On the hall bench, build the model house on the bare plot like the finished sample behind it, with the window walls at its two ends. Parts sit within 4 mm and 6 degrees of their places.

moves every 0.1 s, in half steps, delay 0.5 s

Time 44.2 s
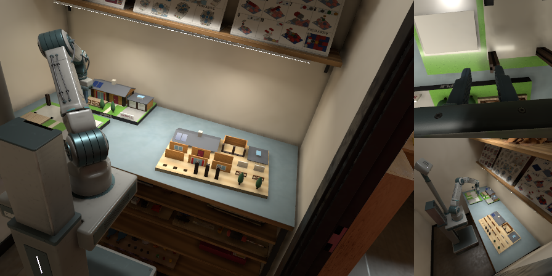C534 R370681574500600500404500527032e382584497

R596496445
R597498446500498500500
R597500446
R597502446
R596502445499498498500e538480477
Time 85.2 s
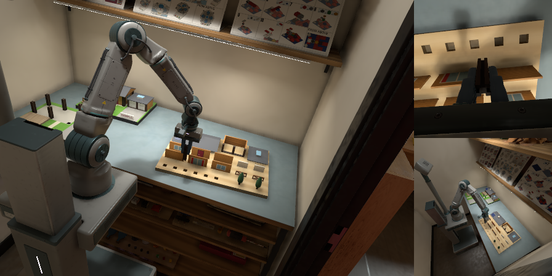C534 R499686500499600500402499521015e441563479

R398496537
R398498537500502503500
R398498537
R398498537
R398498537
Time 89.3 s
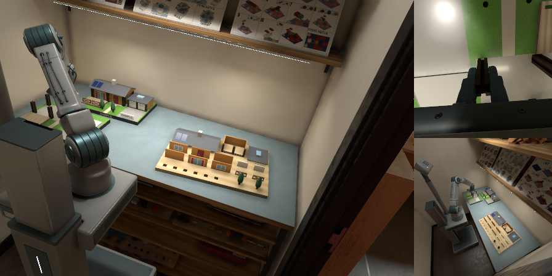C534 R355692554494600496404495527015e375582489

R500506500
R502506499
hold
R503502500
hold
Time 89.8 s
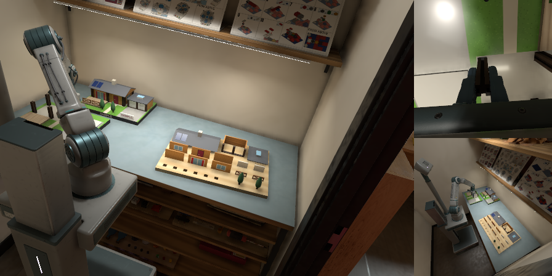C534 R355694555494600496404495527015e374583489

hold
R500502500500500497500
R499502498502500493500
R496504498504500492500
R496506498506500491500
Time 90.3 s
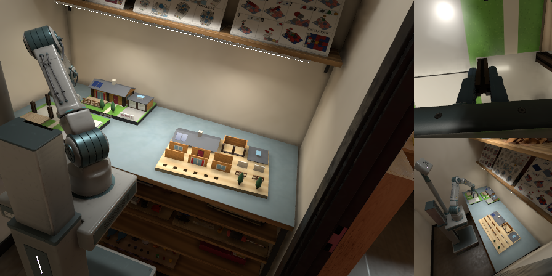C534 R355695555494600496404495528015e374584490

R499508498
R499508498
R500508500
R500508500
R500506500
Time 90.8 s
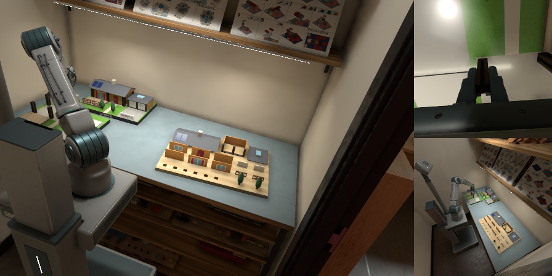C534 R355696555498600499404499528015e371585488

R502504499
hold
hold
R500502500499500498517
hold
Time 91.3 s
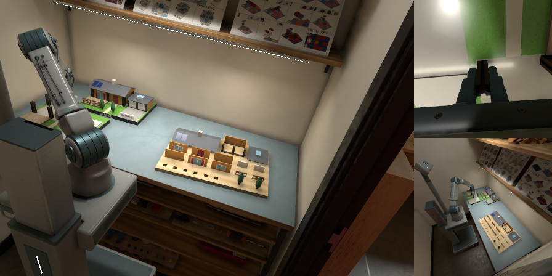C534 R354698555500600500404500528015e370586488

hold
hold
hold
hold
hold
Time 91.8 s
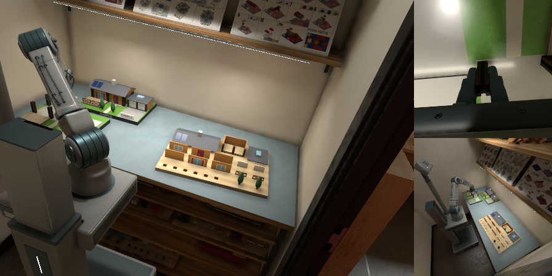C534 R354699555500600499404500528031e370586489

hold
R500486500
R500472500
R500452500
R503436498501498502500
R518436494501492502500
R539444488501488502500
R566458481503480500500
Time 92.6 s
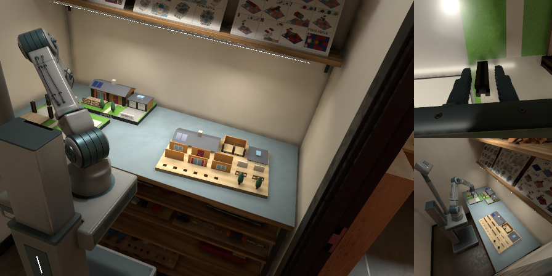C534 R354697555501600499404501528032e370585488

R585468473503472500500
R597478469503466500500
R600488470503466500500e560460480
R600496470501466502500e558466481
R599498468501466502500e560472483
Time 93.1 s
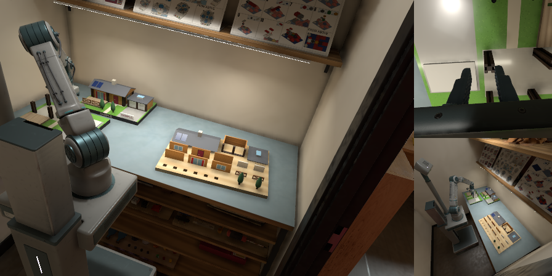C534 R360682553499600501402499521032e379574481

R600500470504466502500e561474484
R600502470504466502500
R599506468503466500500
R601508468503466500500
R599508468503466500500
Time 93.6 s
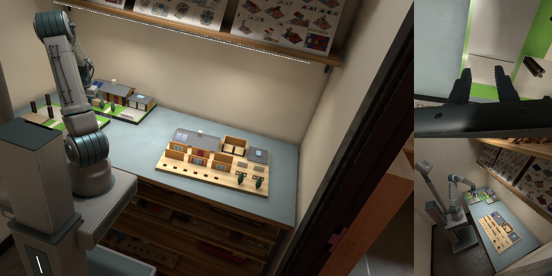C534 R386678545497600503401497490032e396564476

R599508468501466502488
R599510468501466502500
R601510468504466502500
R600510470504466502500e538500501
R599510468503466500500
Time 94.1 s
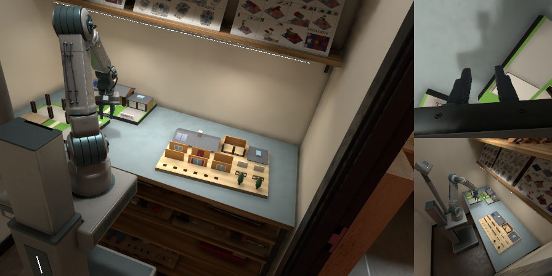C534 R413680536494600505409497459032e412559472

R599512468503466500500
R600512467504466502500
R600512467504466502500
R599512468503466500500
R597512469501466502500
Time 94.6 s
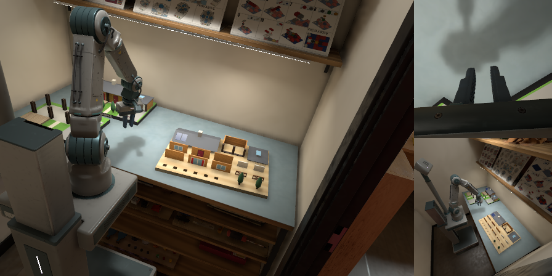C534 R439682528490599506426496433020e424558472

R597514466501466502500e551518521
R594514469504468502500
R587514472504470502500
R572514476503474500500
R556512481502480499500
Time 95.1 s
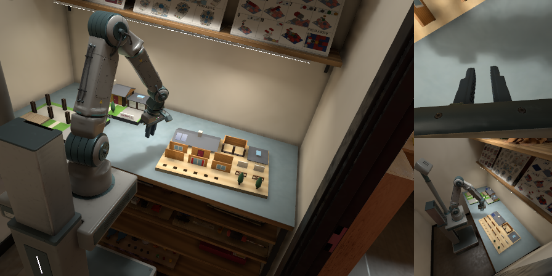C534 R466686519487599505450498413020e438561475

R536510488502486499500
R522510493500492500500
R510510497
hold
R500502500
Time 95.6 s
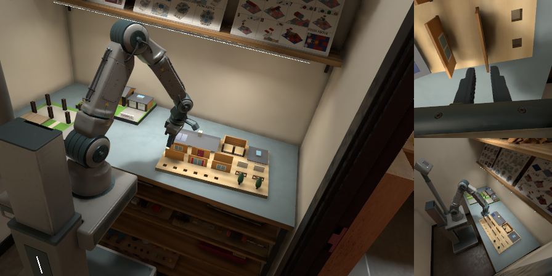C534 R488689512483599504475500403020e451566479

hold
hold
R496508498501500502500
R493518498
R496526498503500500500
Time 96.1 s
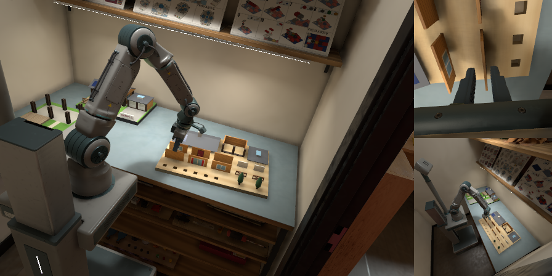C534 R493691510483599503480500402020e454567480

R497530500
R499526498
R499520498e506512515
R500510500
R500506500
hold
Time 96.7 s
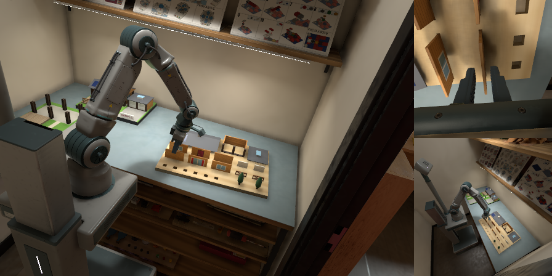C534 R492696510483598505480501402020e457569481

hold
R500498500500500500479
hold
R500500500
hold
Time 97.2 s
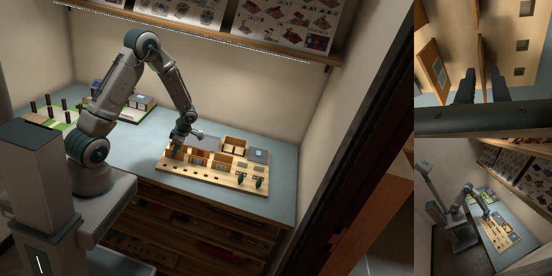C534 R492700510483598505480501402020e458571483

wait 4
R498502501
hold
hold
R500492500
R498482501
R496470501
R488464507
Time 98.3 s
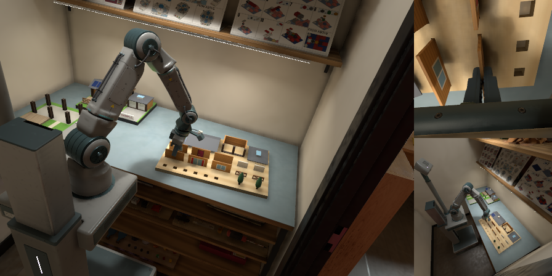C534 R492699510483598505480501402003e458571483

R462462519
R439462531
R419466539498502501500
R410470543500502503500
R405476547
R404478545
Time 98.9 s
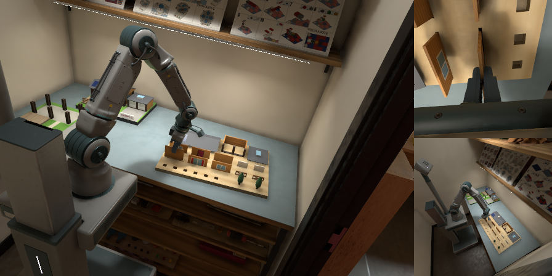C534 R490693511483598505480501402003e452566479

R404480545501502502500
R404484545
R405484547e456496501
R403486548
R402486546500502500500
